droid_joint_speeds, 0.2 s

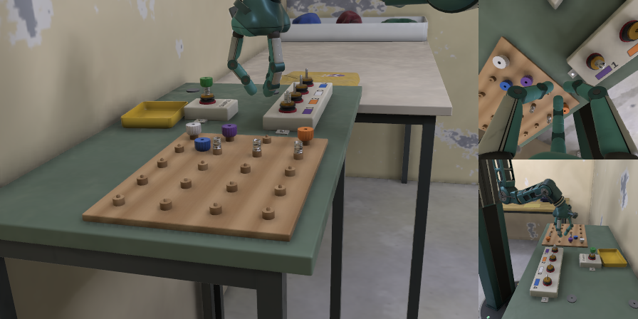R joints 6 -2 111 25 -78 142, 421 6 94, 0 0 -100, -84 -55 0, 19, tips 0 -18 152, 16 9 153, -15 9 152. Torso joints 828. Base. Camera -68 785 292, 54 -77 -34, -83 -56 -4

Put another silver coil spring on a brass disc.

[-0.74, 0.02, -0.02, -0.35, 0.20, 0.52, 0.87, 0.000, 0.000, 0.000, 0.000, 0.000, 0.000, 0.000, 0.000, 0.000, 0.000, 0.000, 0.000, 0.00]
